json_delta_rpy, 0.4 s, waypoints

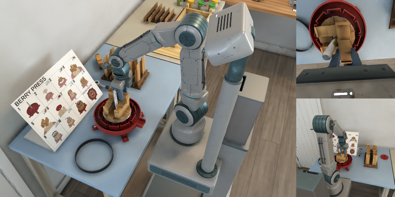R 388 1 179, 0 0 -100, -1 -100 0, 27. Base. Camera -96 795 1146, 28 -62 -73, -91 -40 0

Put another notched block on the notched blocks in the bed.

{"arm": {"position": {"x": 0.3, "y": -0.2, "z": -1.7}, "rotation": {"roll": 0.2, "pitch": 0.3, "yaw": 0.1}, "grip": 0.38}}
